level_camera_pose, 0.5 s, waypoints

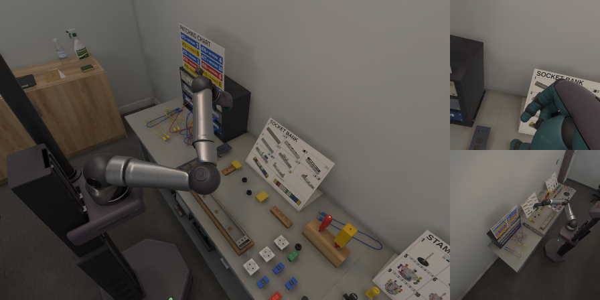R -9 640 924, -16 92 36, 91 0 41, 14, tips 14 26 124, 15 67 126, 7 43 74, -10 40 66, -21 39 59. Base. Camera 1842, 2 70 71, 100 -2 0
R498660481484592536591500541014t500500500i500500500m500500500r500500500l500500500 B500500500

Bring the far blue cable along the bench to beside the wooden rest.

Rt499501499r500501499 B508338499
